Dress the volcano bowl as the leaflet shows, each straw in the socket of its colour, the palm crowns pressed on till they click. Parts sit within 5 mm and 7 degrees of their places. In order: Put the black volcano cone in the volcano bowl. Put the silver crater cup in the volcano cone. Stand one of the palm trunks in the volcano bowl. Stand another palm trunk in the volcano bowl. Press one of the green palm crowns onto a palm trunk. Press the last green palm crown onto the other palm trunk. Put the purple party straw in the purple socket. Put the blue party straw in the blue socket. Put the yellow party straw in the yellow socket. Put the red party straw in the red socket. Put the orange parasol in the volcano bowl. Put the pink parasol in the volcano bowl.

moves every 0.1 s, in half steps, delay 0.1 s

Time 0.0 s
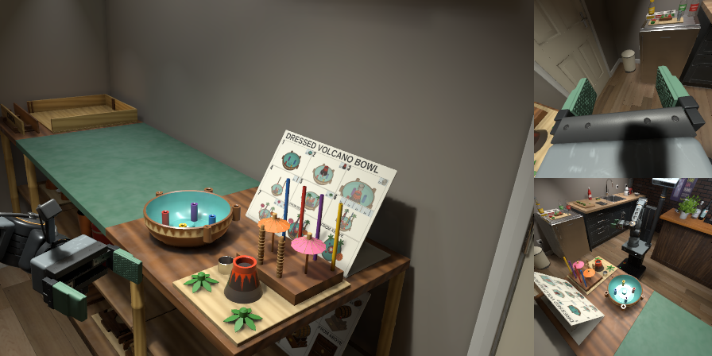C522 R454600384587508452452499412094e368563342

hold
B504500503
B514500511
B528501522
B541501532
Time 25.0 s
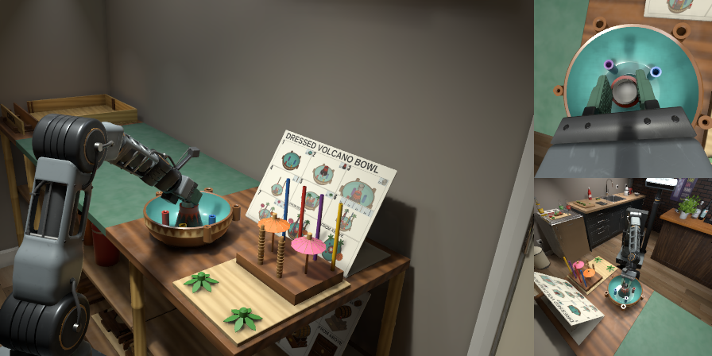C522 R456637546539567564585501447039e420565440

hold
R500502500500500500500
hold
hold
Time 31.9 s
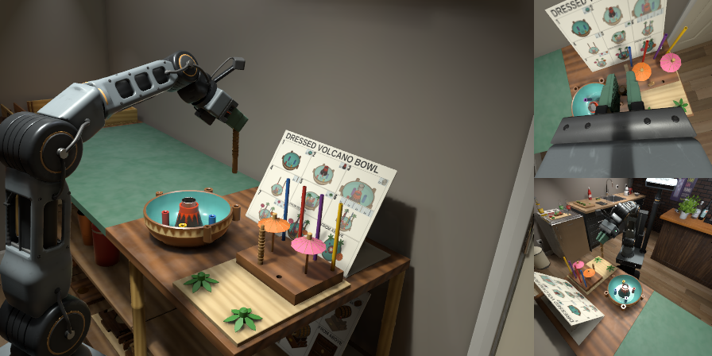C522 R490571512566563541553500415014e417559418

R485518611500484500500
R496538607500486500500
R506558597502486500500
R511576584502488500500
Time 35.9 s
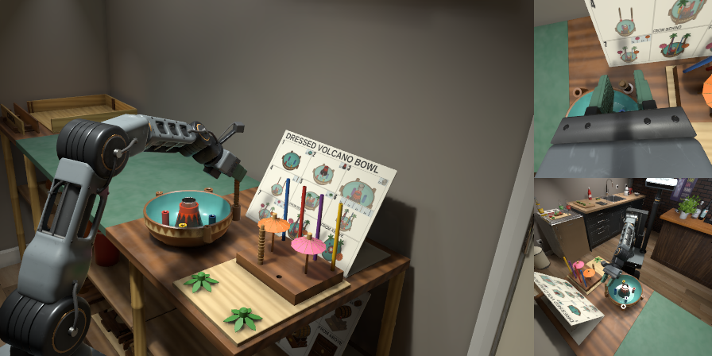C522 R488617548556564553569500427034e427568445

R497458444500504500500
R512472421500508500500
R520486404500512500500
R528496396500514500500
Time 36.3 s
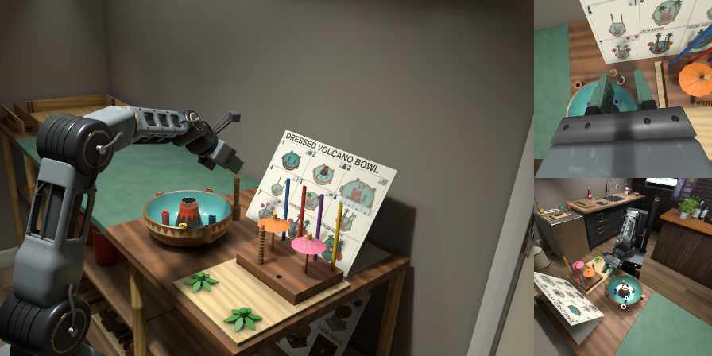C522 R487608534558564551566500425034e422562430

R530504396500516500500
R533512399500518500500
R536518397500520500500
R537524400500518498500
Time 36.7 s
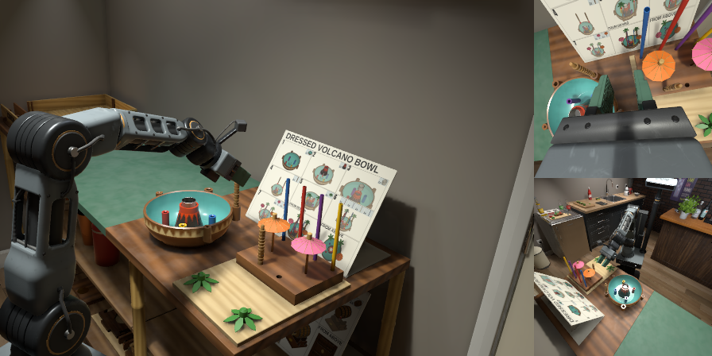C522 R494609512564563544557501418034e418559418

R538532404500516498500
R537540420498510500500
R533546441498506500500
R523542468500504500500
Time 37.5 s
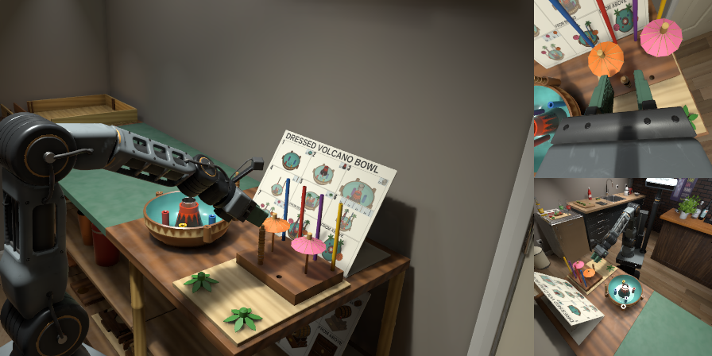C522 R505622491568563538548501412034e417559415

hold
R503510505
R509522508500500500494
R514532509
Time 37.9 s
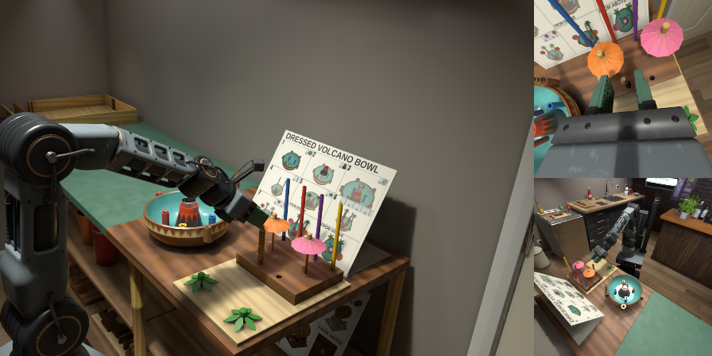C522 R505624492568563538548501412034e418559416

R518536510
R514530509500502500500
R511524506
R507516504
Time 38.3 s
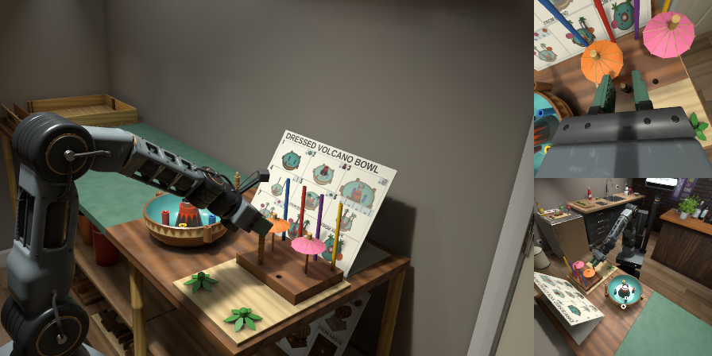C522 R508630494568563537547501412028e422560420

R506514501
R504508503
hold
hold
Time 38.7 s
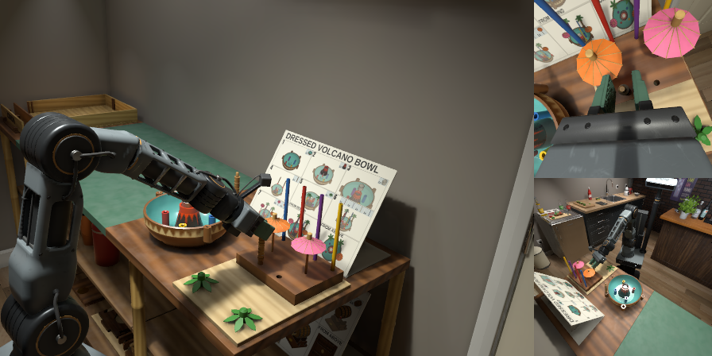C522 R509632494568563537547501412028e423560422

R500498500500500500481
hold
hold
hold
hold
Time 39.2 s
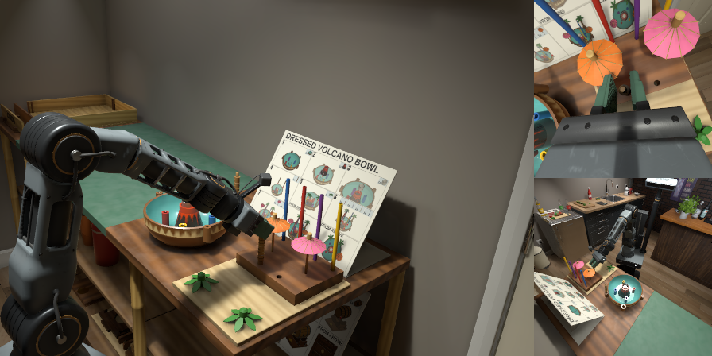C522 R509632494569563537547501412015e423560422

hold
hold
R500494500
R500484500500500500490
R500474500
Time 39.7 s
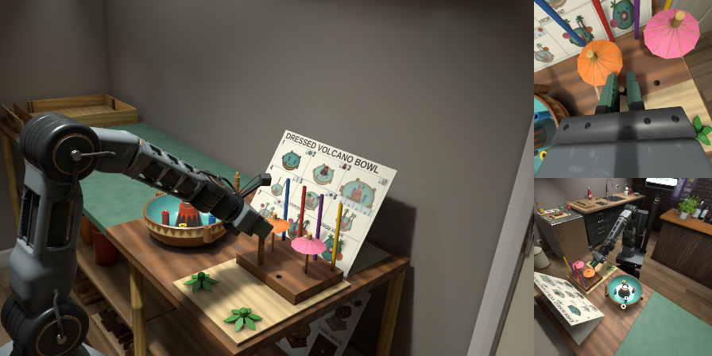C522 R509632494568563537547501412014e423560421

R500468500
R500460500
R498454502
R482444508500498500500
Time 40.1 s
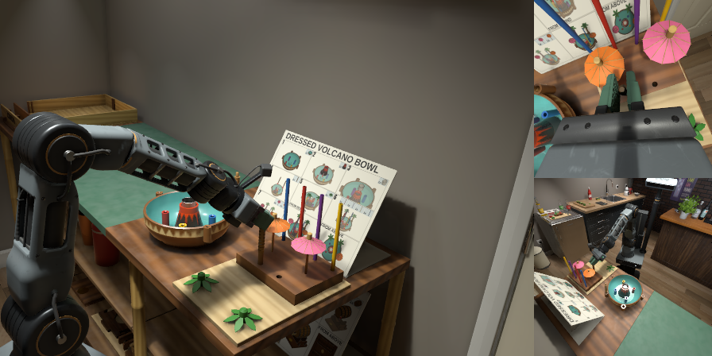C522 R509624494569563537547501412014e421559419

R461432520500496500500
R437436538500492500500
R423446555500488500500
R416460568500486500500
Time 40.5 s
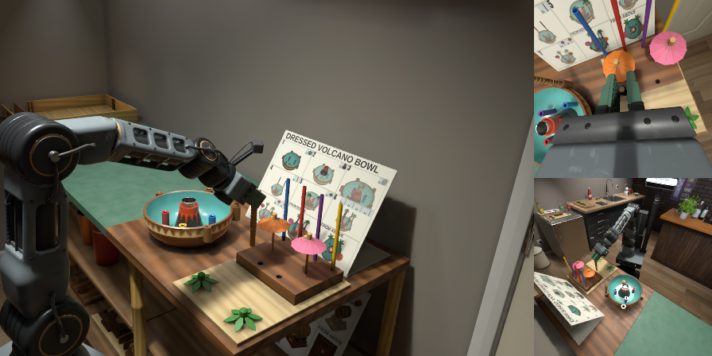C522 R502613498568563539549501413014e416559415

R416468579500482500500
R421474586500480500500
R428480591500478500500
R434486599502476500500
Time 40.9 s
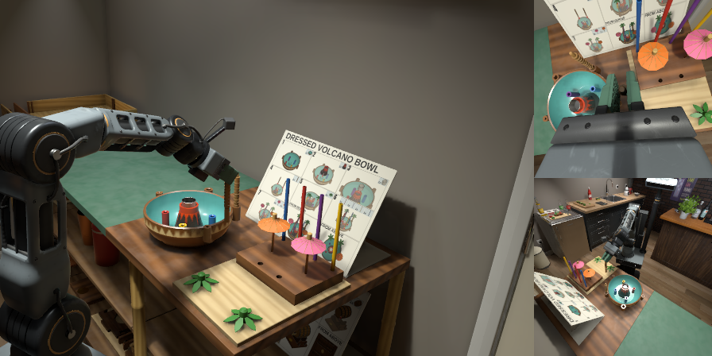C522 R482604516562563547561500421014e416559418

R441488604502474500500
R451492608500476500500
R458496612500476500500
R466500615500476500500
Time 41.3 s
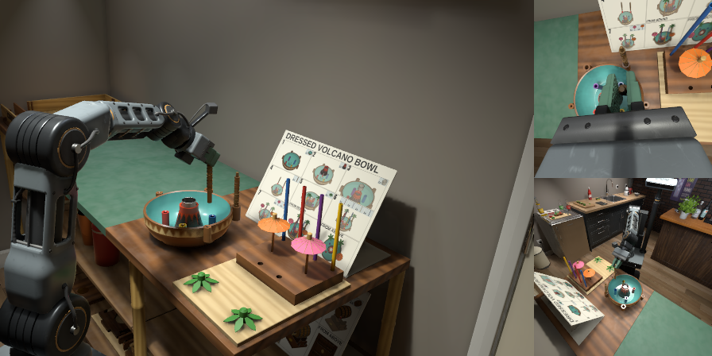C522 R471602535554563556572500431014e418560427

R475502617502478500500
R488508618502482500500
R496514618502486500500
R505522605502490500500
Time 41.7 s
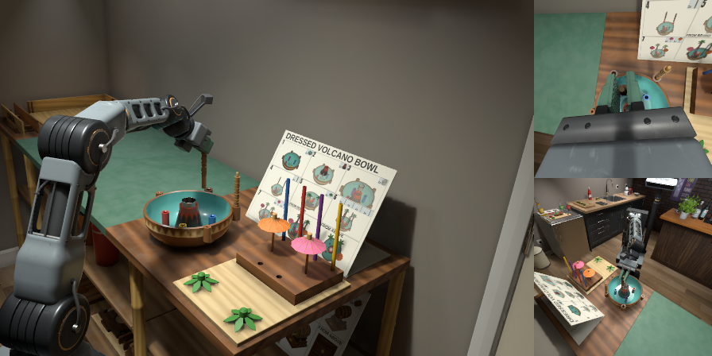C522 R465603559545563563582500442014e422567445

R510530588502492498500
R510534557
R508532530
R506520509500500500500
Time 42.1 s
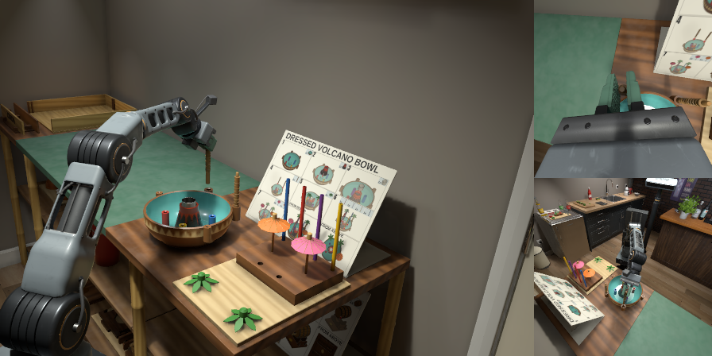C522 R466608577541563566585500447014e425579461

hold
hold
hold
R500504498
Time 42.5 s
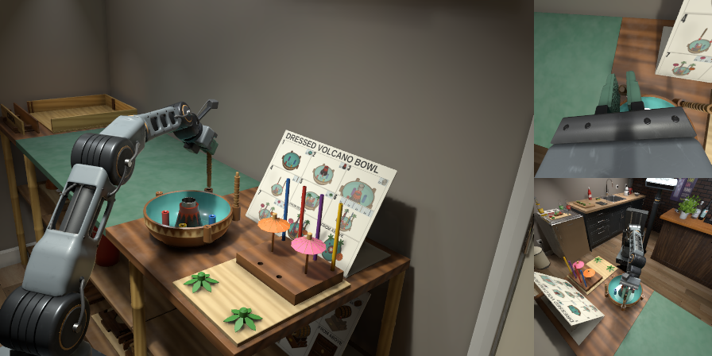C522 R466611578541563566585500447014e426580463

R498506498502500500500
R498508498
R500512498
R500516498
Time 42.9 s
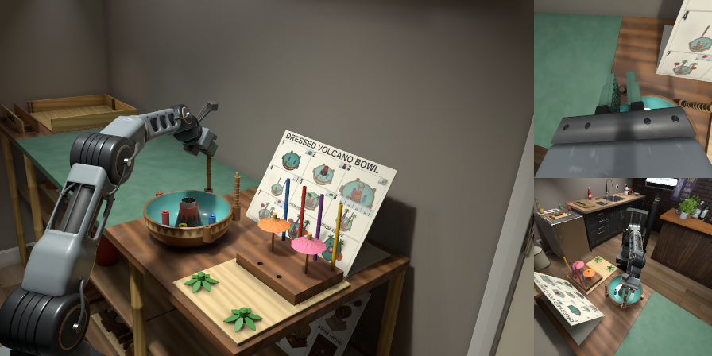C522 R466612578541562567585501447014e426579462

R500518500
R500528500
R500536500
R500534500
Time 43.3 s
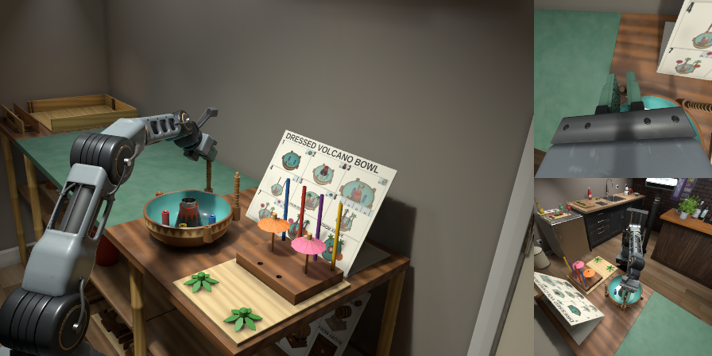C522 R466617578541562567585501447014e426579462

R500524500
R500514500
hold
hold
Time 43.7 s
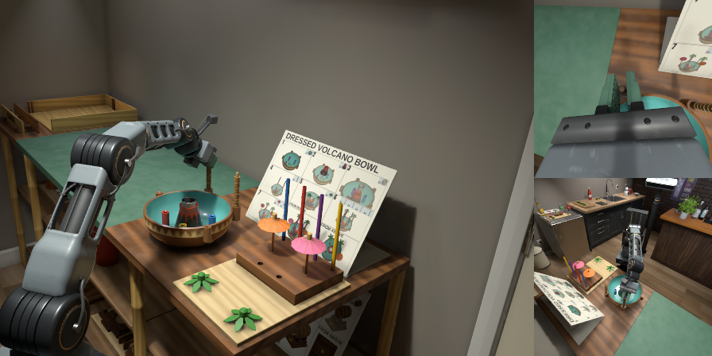C522 R466621578541562567585501447014e426580463

R500502500498500500520
hold
hold
hold
hold
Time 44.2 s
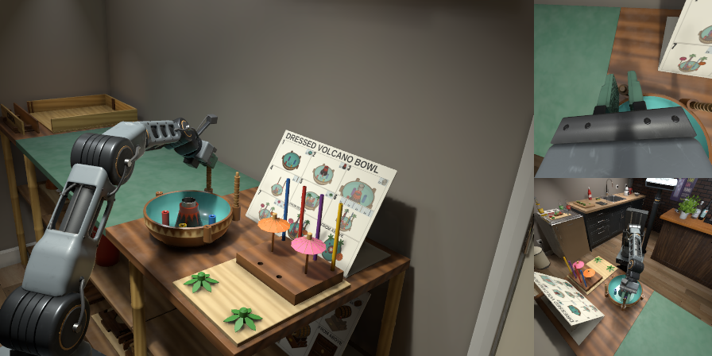C522 R466622578541563566585500447022e426580463

hold
hold
hold
R499492496
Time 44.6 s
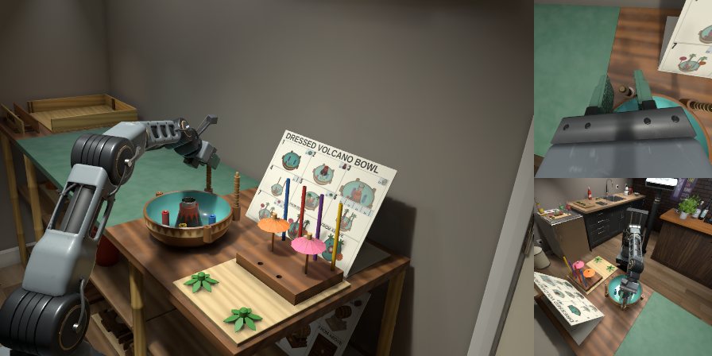C522 R466622578541563566585500447034e426580463

R494480489502500500500
R488464481
R483454474
R488456461500502500510
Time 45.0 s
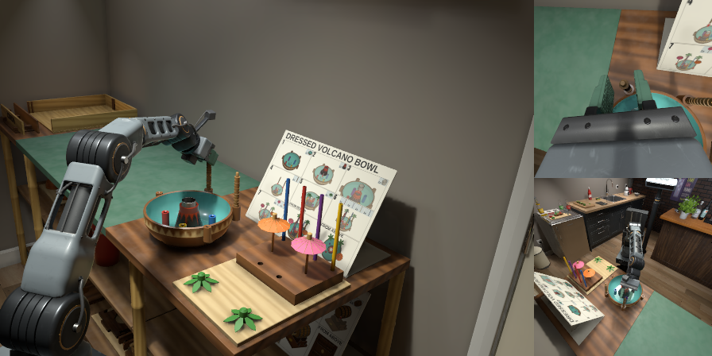C522 R465617575541562567585501447034e425577460

R498468440500504500500
R510484420500508500500
R518498402500514502500
R523508390498522502500
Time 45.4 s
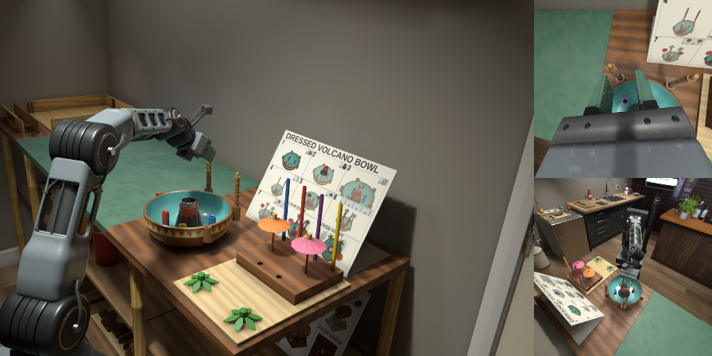C522 R465611559544562565582501442044e422567445

R526516387498528502500
R528520387500532502500
R529522390500536502500
R526524393498540502500
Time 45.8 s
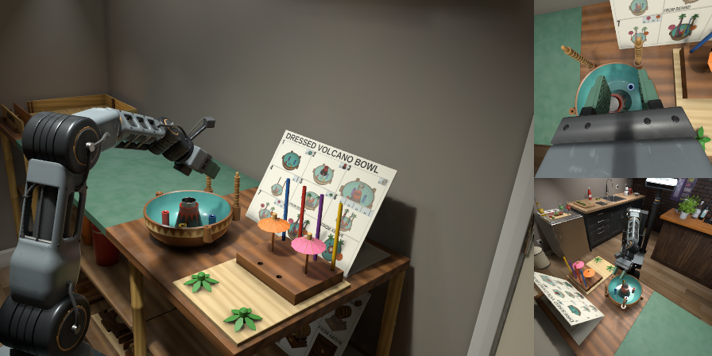C522 R470614538555563556570502429044e420562433

R525524399497540504500
R526524403497540504500
R526524403498542502500
R524524407498542502500
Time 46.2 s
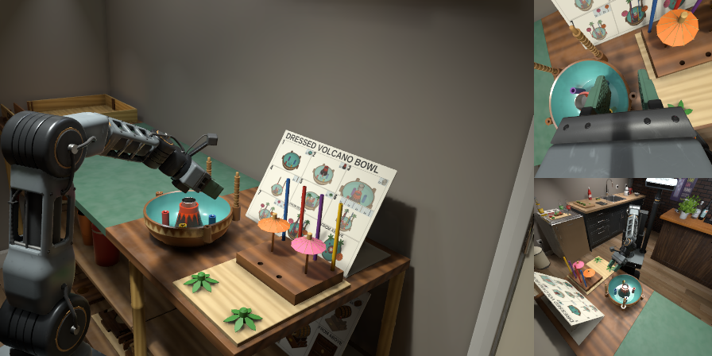C522 R476620514568564535544502410044e416559421

R523524409500540502500
R526524407500540502500
R524526407498540502500
R524528405498540502500
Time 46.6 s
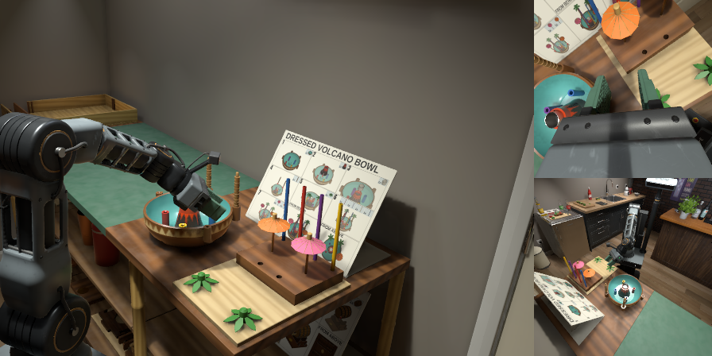C522 R481625495574565514517502402044e415559415

R525530399498540502500
R526532395500540502500
R527536391500538502500
R529540392498534502500
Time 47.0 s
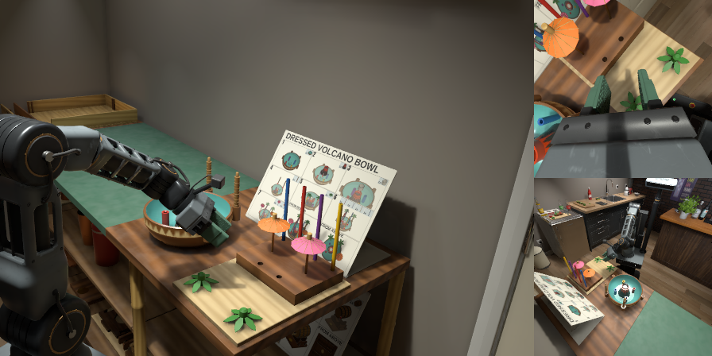C522 R487631473574566494490502401044e413559411

R531542392498530502500
R529544402500524502500
R529546412500516502500
R526544436498510500500
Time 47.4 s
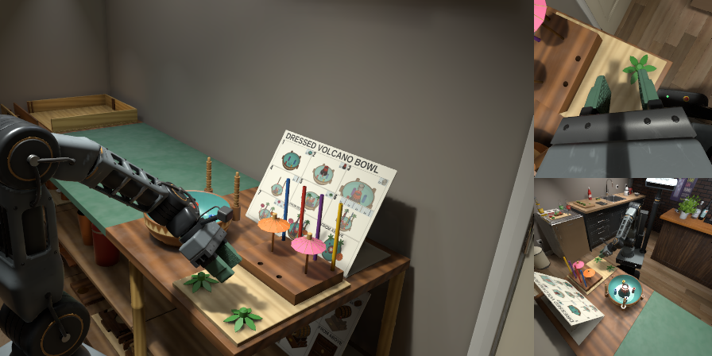C522 R492639455572567482474501403044e412559409

R520538463
R513526484
R506512493
hold
